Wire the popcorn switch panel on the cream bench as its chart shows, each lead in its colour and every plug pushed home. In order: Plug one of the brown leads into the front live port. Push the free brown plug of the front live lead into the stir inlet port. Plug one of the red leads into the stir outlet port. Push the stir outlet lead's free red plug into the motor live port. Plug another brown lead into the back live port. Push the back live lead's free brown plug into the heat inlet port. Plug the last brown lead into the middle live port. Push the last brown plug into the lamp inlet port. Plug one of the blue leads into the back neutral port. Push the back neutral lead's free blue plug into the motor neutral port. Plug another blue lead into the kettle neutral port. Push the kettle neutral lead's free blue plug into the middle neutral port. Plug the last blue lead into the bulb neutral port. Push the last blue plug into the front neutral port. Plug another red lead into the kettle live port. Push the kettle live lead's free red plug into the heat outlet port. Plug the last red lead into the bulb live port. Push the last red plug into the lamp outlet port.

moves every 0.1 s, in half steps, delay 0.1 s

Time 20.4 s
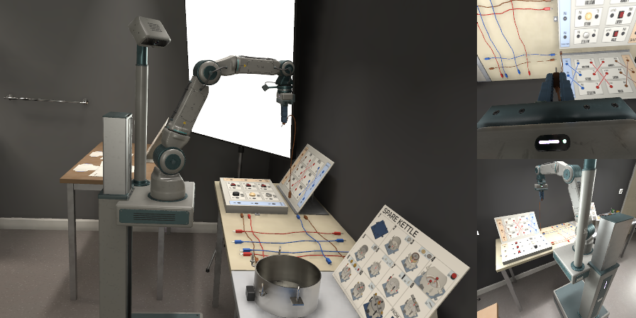C514 R552560693509600502487500599011e466514662

R466492526
R465500525
R465500525
R466504526
R466510526
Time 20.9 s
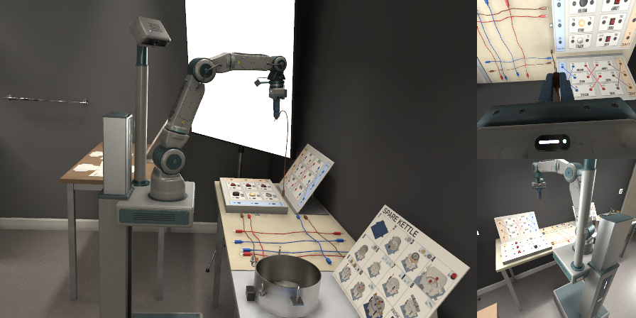C514 R544558700510600501487500599011e460512662

R466530526
R466552531
R463572550501500497500
R457580574
R456584594503500492500
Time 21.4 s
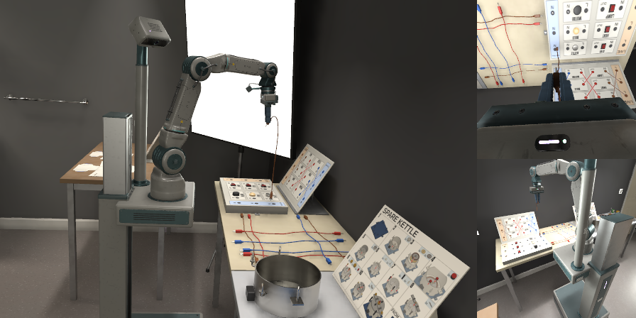C514 R535567708510599501487500599011e455511662

R460584606502500486500
R460568615503500480500
R457550623504500478500
R455546627505500475500
R455552627505500475500
